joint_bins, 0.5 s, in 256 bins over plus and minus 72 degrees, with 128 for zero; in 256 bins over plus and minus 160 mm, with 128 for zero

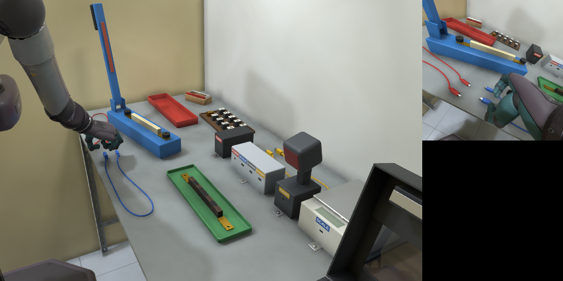R joints 63 69 35 137 -13 -33 -38, 360 9 42, -3 30 -95, 100 8 0, 23, tips 17 28 106, 18 66 108, 4 66 117, -10 40 66, -22 39 60. Torso joints 770. Base. Camera 239 -1046 583, 39 80 -46, 90 -43 0

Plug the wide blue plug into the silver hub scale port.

123 136 128 122 131 125 126 70 128 128 128 128 128 128 128 133 133 128 128 128 128 128 128 128 128 128 128
